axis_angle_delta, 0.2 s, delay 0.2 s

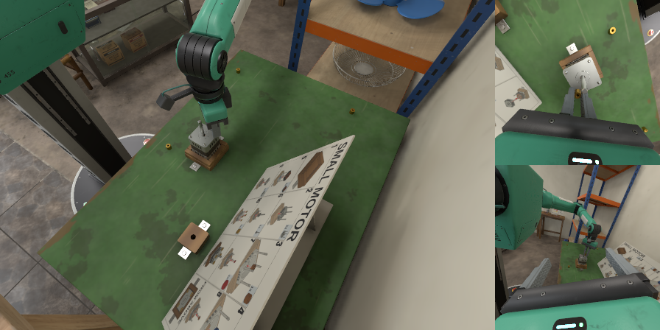R 323 -309 329, 14 99 -7, 90 -10 42, 110. L 510 117 99, 1 0 -100, -79 61 -1, 13. Base. Camera 795 -177 617, -27 42 -87, 84 54 0

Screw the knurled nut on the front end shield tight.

right position: 0.0 0.0 0.0
left position: 0.0 -0.1 0.0; rotation: 0.01 -0.01 -1.00 57.1; gripper: 0.0
base: 0.0 0.0 0.0
